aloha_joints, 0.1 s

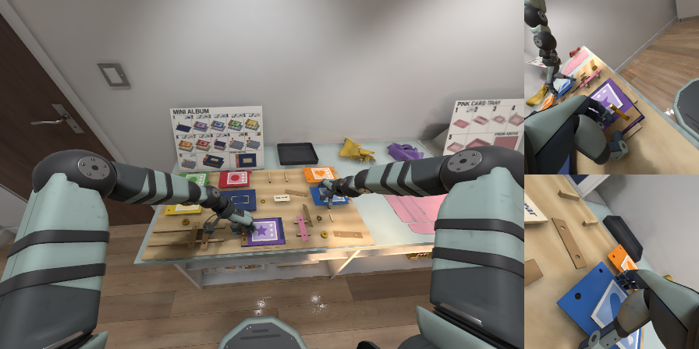R joints 122 31 13 95 9 10 -31, 585 -300 18, 1 0 -100, 100 1 1, 81, tips 13 -19 98, 18 97 99, 3 98 100, -11 98 97. L joints 116 15 25 99 -10 -28 -79, 434 40 17, -19 -1 -98, -5 100 0, 10, tips 14 -23 91, 15 -54 93, 5 -38 54, -8 -36 47. Torso joints 680. Base. Camera 136 -6 616, 70 -4 -71, -6 -100 0
[2.026, 0.253, 0.439, 1.725, -0.171, -0.482, -1.376, 0.13, 0.014, -0.023, 0.091, 0.015, -0.054, 0.093, 0.005, -0.038, 0.054, -0.008, -0.036, 0.047, 2.128, 0.537, 0.225, 1.656, 0.165, 0.171, -0.537, 1.00, 0.013, -0.019, 0.098, 0.018, 0.097, 0.099, 0.003, 0.098, 0.100, -0.011, 0.098, 0.097, 0.680, 0.000, 0.000, 0.000]

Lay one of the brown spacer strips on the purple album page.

[2.055, 0.258, 0.443, 1.740, -0.167, -0.494, -1.364, 0.16, 0.014, -0.020, 0.091, 0.014, -0.057, 0.093, 0.005, -0.038, 0.054, -0.008, -0.036, 0.047, 2.128, 0.537, 0.225, 1.657, 0.165, 0.172, -0.537, 1.00, 0.013, -0.018, 0.099, 0.018, 0.094, 0.101, 0.003, 0.093, 0.103, -0.011, 0.094, 0.100, 0.680, 0.000, 0.000, 0.000]
